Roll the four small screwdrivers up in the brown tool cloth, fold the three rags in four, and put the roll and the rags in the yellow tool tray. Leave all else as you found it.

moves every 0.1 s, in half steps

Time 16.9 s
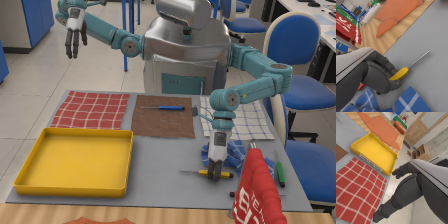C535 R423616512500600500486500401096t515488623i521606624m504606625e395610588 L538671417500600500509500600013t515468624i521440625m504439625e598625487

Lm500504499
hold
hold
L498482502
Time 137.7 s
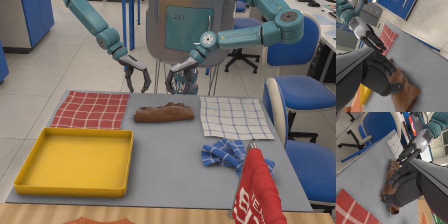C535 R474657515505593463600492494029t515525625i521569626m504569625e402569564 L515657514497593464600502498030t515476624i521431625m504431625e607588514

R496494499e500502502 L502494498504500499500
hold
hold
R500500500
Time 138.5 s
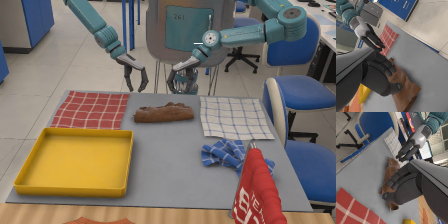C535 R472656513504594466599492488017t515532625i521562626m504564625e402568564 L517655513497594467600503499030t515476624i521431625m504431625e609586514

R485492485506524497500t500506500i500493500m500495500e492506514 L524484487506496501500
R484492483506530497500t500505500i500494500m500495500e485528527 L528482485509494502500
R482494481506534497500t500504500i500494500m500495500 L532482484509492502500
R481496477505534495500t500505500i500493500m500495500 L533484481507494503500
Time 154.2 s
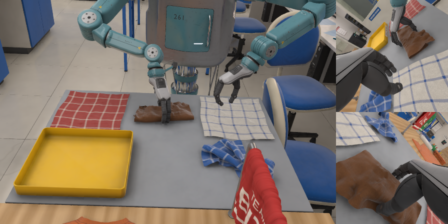C535 R500670494501600497525497403076t515504624i521594625m504595625e427607547 L556649486498600490594505533030t515476624i521431625m504431625e636570528

R497500507t500513500i500488500m500488500
R497502507t500505500i500488500m500488500e496494501
R499502504t500504500i500489500m500489500e498494498
R499502506t500503500i500495500m500495500
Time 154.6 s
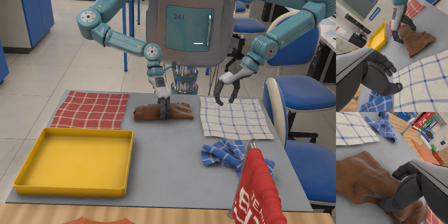C535 R500670495501600496525495403054t515512624i521581626m504581625e426606548 L556649486498600490594505533030t515476624i521431625m504431625e636570528

R497502507498500500500i500496500m500496500
R497500507t500504500
R497502507
R499502506t500510499i500493499m500496499
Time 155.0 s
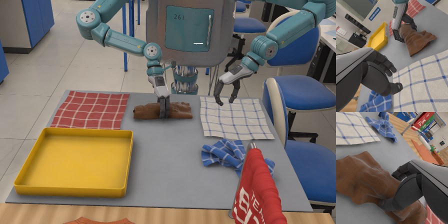C535 R499670497501600495525495403052t515513624i521580626m504579625e425606548 L556649486498600490594505533030t515476624i521431625m504431625e636570528

R498500509t501514499i500490499m500495499
R498500509
R499500506498500498500t501509499i500492499m500495500
R499500504t500504500m500495500
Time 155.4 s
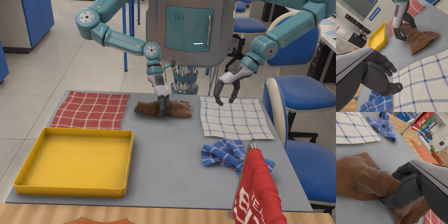C535 R499670498502600494525494403035t516523624i521573625m504573625e425607549 L556649486498600490594505533030t515476624i521431625m504431625e636570528

R499500506t500502500i500496500m500497500
R499500506m500498500
R499500506t500501500
R499500504
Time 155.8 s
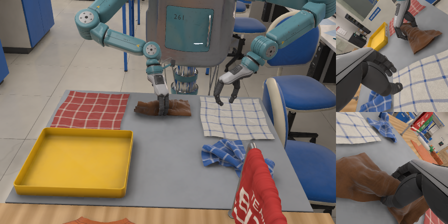C535 R499670499502600494524494403034t516522624i522573625m504570625e424607550 L556649486498600490594505533030t515476624i521431625m504431625e636570528

Rt500501500
Rt500501500
hold
hold
Rt500501500i500498500
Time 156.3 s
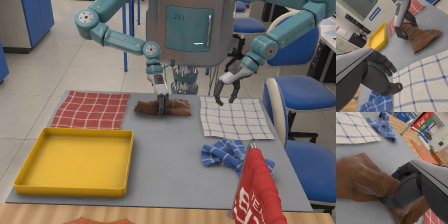C535 R499670499502600494524494403034t516522624i522572625m504570625e424607550 L556649486498600490594505533030t515476624i521431625m504431625e636570528

hold
Rt499500500i500499500m500500501
R500502500t500494500i500505500m500507501
R500504500t500485500i500515500m500517501
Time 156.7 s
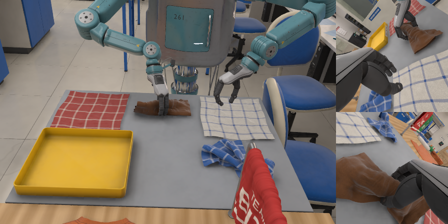C535 R499670499502600494524494403040t515519624i522575626m504574626e424607550 L556649486498600490594505533030t515476624i521431625m504431625e636570528

R498504502t500481500i500519500m500520500
R499504506t500482500m500515500
R497504507t500486499m500507499
R497504507498500500500t500491499
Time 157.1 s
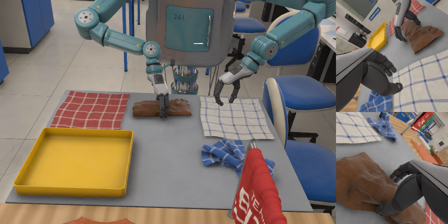C535 R498670500502600494525494403077t515499624i522592626m504592625e423607550 L556649486498600490594505533030t515476624i521431625m504431625e636570528

R497504507
hold
R497502505t501500500
R497502507t501501500
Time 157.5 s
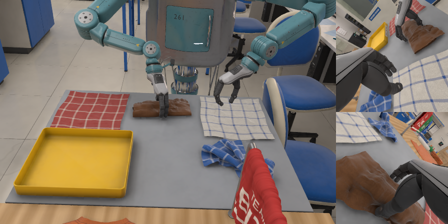C535 R498670501502600494525493403080t515497624i522592626m504592625e423607551 L556649486498600490594505533030t515476624i521431625m504431625e636570528

R497502507t501502500
R497502507t501502500
Rt500502500
R499504504t500502500
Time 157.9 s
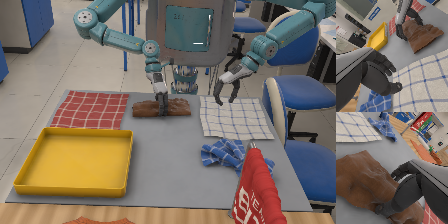C535 R498670502502600493525493403077t515499624i522592626m504592625e422608552 L556649486498600490594505533030t515476624i521431625m504431625e636570528

R499504506t500502500
R497502507
R497502507t500501501
R499502506
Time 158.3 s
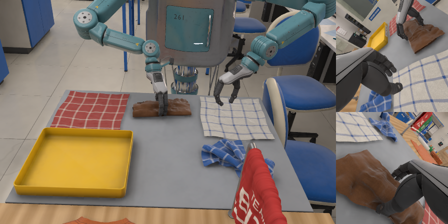C535 R497670503502600493525493403075t515502624i522592626m504592625e422608552 L556649486498600490594505533030t515476624i521431625m504431625e636570528

hold
hold
hold
R500504500500500500500t500499500m500499500
R500500500504500501500t500504500i499495500m500494500
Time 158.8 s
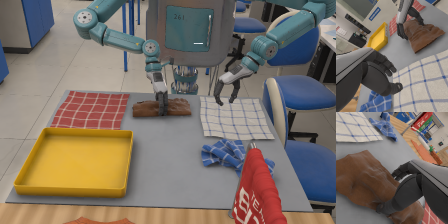C535 R498670504501600494525494403075t515502625i522592626m504591625e422608552 L556649486498600490594505533030t515476624i521431625m504431625e636570528

R500496500506500501500t500510500i499489500m500488500
R500494498509500502500i500489500m500488500
R500496498509500502500t500509500i500489500m500489500
R502496498t500509500i500495500m500495500
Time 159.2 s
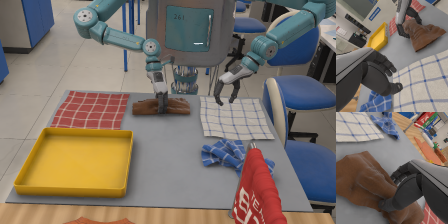C535 R497669504500600500525500403051t515512625i521580626m504577625e423606551 L556649486498600490594505533030t515476624i521431625m504431625e636570528

Ri500495500m500497500
R500500500t500502500i500496500
Rt500500499i500499500m500499500
Rt501505499i500496499m500498499
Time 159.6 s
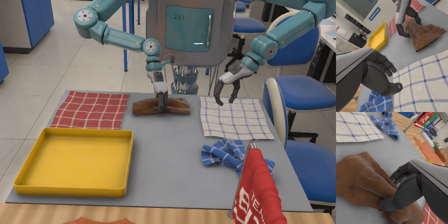C535 R498669504500600500525500403050t515513625i521579626m504577625e423606550 L556649486498600490594505533030t515476624i521431625m504431625e636570528

Rt501510499i500493499m500496499
Rt501512499i500492499
Rm500496500
hold
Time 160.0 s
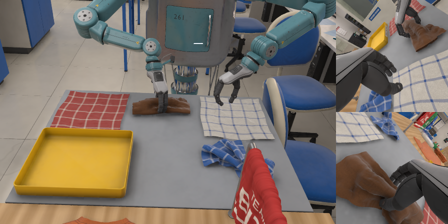C535 R498668504500600500525500403047t515515624i521577625m504575625e423606550 L556649486498600490594505533030t515476624i521431625m504431625e636570528

Rt501511499i500492499m500496499
Rt501511499m500495499
hold
hold
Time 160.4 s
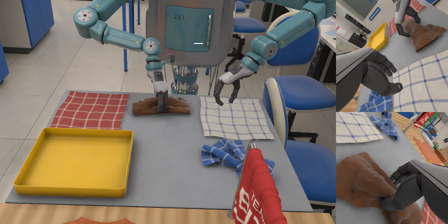C535 R498668504500600500525500403045t514515624i521576625m504574625e423606550 L556649486498600490594505533030t515476624i521431625m504431625e636570528

Ri500492499
hold
hold
hold
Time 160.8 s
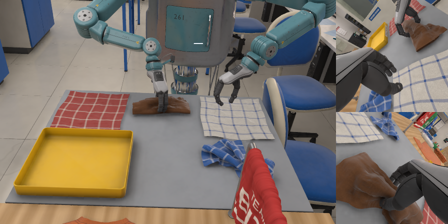C535 R498668503500600500525500403045t514515624i521576625m504573625e423606550 L556649486498600490594505533030t515476624i521431625m504431625e636570528

Rt501512498
hold
hold
Rt502509499i499493499
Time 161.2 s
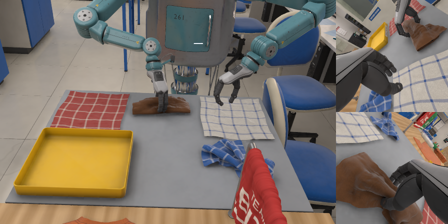C535 R498668503500600500525500403042t514517624i521576625m504573625e423606550 L556649486498600490594505533030t515476624i521431625m504431625e636570528

Rt502506500i499495500
hold
hold
R498502502500500500500
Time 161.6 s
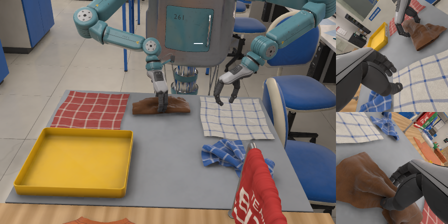C535 R498668503500600500525500403043t514517624i521576626m504573625e423606550 L556649486498600490594505533030t515476624i521431625m504431625e636570528

R498496502498500500500i500494499
R500488500496500499500
R502480498491500498500t501506499m500498500
R501474494487500496500t501505499i500495499m500498500e492490502
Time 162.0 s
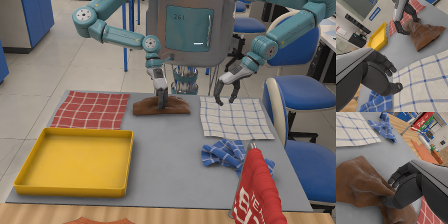C535 R498665503501600495525495403032t515523623i521570625m504570625e422605551 L556649486498600490594505533030t515476624i521431625m504431625e636570528

R502472489485500497500t500505500i500496500m500497500
R503474485483500495500t500498501i500502501m500502501
R505476483480500494500
R504480481478500494500
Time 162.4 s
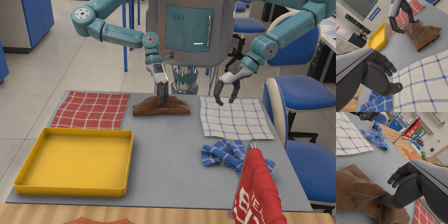C535 R498660500504599484524483404033t515523624i521571625m504571625e420605552 L556649486498600490594505533030t515476624i521431625m504431625e636570528

R506482480479500496500
R506490487487500496500
hold
R500500498498500500500
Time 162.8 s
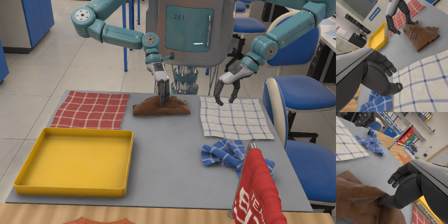C535 R499657497507596474524473407035t515522624i521572625m504572625e420606553 L556649486498600490594505533030t515476624i521431625m504431625e636570528

hold
R500500500
hold
R500504500
R500508500
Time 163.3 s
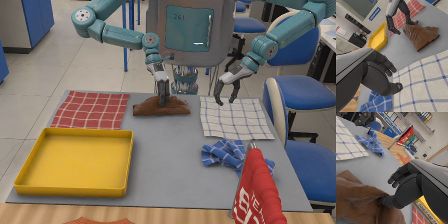C535 R499658497507596474524473407035t515522624i521572625m504572625e420606553 L556649486498600490594505533030t515476624i521431625m504431625e636570528

R500512502502500500500
R499514504
R499514506
R498514509
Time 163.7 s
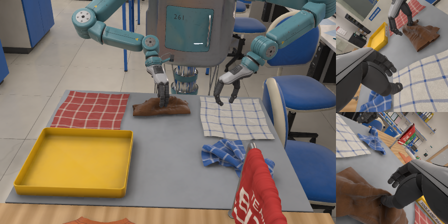C535 R499660498507596474524474407035t515522624i521572625m504572625e420608554 L556649486498600490594505533030t515476624i521431625m504431625e636570528

R496510513
R497506515
R497504515
R497502515
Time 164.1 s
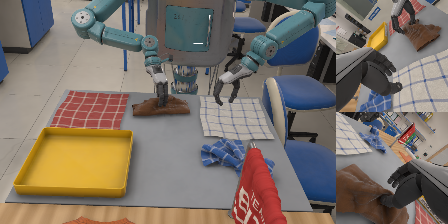C535 R499662501507596474524473407035t515522624i521572625m504572625e419609556 L556649486498600490594505533030t515476624i521431625m504431625e636570528

R496502513
R496502511
R498500509
R499500506
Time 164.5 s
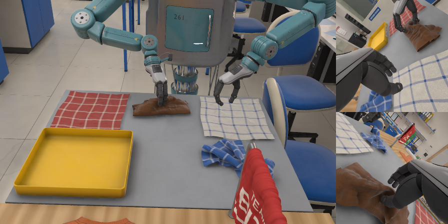C535 R498662503507596474524473407035t515522624i521572625m504572625e418609557 L556649486498600490594505533030t515476624i521431625m504431625e636570528

hold
hold
hold
Re503508504
R502500500e504528522
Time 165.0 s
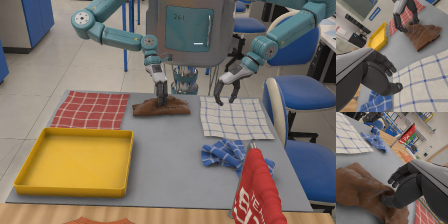C535 R498662503507596474524474407035t515522624i521572625m504572625e418610558 L556649486498600490594505533030t515476624i521431625m504431625e636570528

Re509546537
Re513554544
Re515554544
R500500500500500500500e521552545
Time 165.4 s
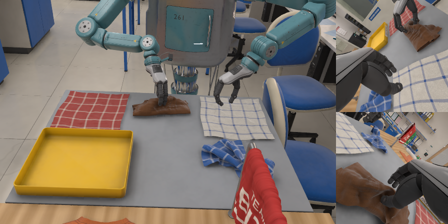C535 R498662503507597475524474406035t515522624i521572625m504572625e420620566 L556649486498600490594505533030t515476624i521431625m504431625e636570528

Re525550546
Re529550547
R500500500e536550548
Re542548547
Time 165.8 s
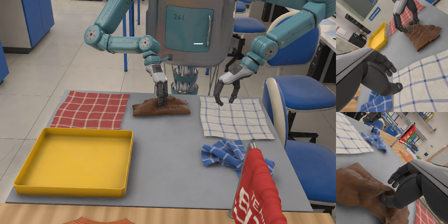C535 R498662503507597475524474406035t515522624i521572625m504572625e426631576 L556649486498600490594505533030t515476624i521431625m504431625e636570528

R500498500e541542545
R498488502500494500500e521520524 L495498507498502500500
R496476503500488500500 L489498514498506500500
R493466503500482500500 L481498520496508499500
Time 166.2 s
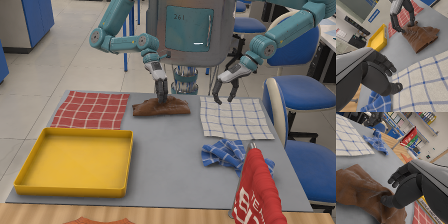C535 R498658504508597476529474408035t515522624i521572625m504572625e430636582 L554648488498599489595506530030t515476624i521431625m504431625e636570528

R491460506500476500500 L474496525496510499500
R487468507498472502500 L469498528496510499500
R485482505499468504500 L467500529494510499500
R483490505497468507500 L467500529494510499500
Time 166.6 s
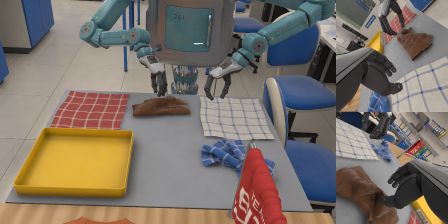C535 R495653505511597477549474417035t515522624i521572625m504572625e421628579 L548648493498599485597506523030t515476624i521431625m504431625e634570526

R480492504496468509500 L464500527496510499500
R481494506494468511500 L464502525496510499500
R478496504494470513500 L464502523496510499500
R478498504492470514500 L466502525496510499500
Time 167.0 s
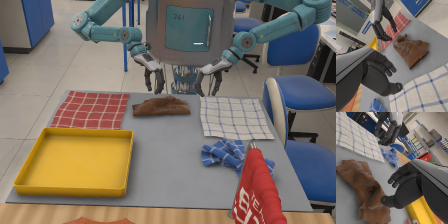C535 R490651506508596474569476432035t515522624i521572625m504572625e413619578 L540648499497598482599505515030t515476624i521431625m504431625e630573524

R478498504492468514500 L466502523496508499500
R479498506495468515500 L466502523496508499500
R483498505496468513500 L466502523496508499500
R485500507498468513500 L466504523496508499500
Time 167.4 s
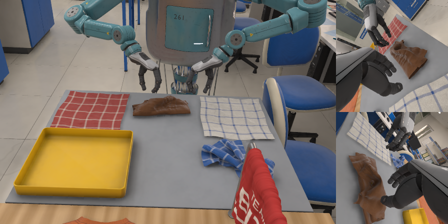C535 R486651507504596472585482451035t515522624i521572625m504572625e407611576 L533649503498598479599504509030t515476624i521431625m504431625e625575520

R487500507498468511500 L468506523496508499500e468504484
R489502506500468510500 L468506523496508499500e466506484
R491502504500468508500 L467508521495508497500e471510485
R491502506502468508500 L469510520496508499500e473518489
